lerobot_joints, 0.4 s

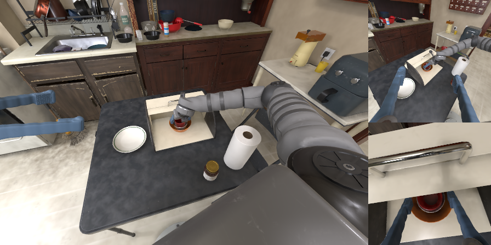R joints 71 52 -95 102 -160 75 59, 615 -304 811, 51 -13 -85, -24 -97 0, 93. L joints 62 61 -35 136 -103 68 -15, 432 90 1209, 37 -81 -45, -92 -39 -5, 124. Camera 89 -38 1426, 59 -33 -74, -49 -87 0
{"right_j1.pos": 70.7, "right_j2.pos": 51.6, "right_j3.pos": -95.2, "right_j4.pos": 102.1, "right_j5.pos": -160.3, "right_j6.pos": 75.3, "right_j7.pos": 58.6, "right_grip.pos": 75, "left_j1.pos": 62.2, "left_j2.pos": 60.6, "left_j3.pos": -34.8, "left_j4.pos": 135.9, "left_j5.pos": -102.8, "left_j6.pos": 68.0, "left_j7.pos": -14.6, "left_grip.pos": 100}

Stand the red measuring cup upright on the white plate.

{"right_j1.pos": 68.7, "right_j2.pos": 49.7, "right_j3.pos": -94.7, "right_j4.pos": 97.4, "right_j5.pos": -160.1, "right_j6.pos": 72.1, "right_j7.pos": 58.6, "right_grip.pos": 72, "left_j1.pos": 62.1, "left_j2.pos": 60.6, "left_j3.pos": -34.7, "left_j4.pos": 135.9, "left_j5.pos": -102.7, "left_j6.pos": 68.0, "left_j7.pos": -14.6, "left_grip.pos": 100}
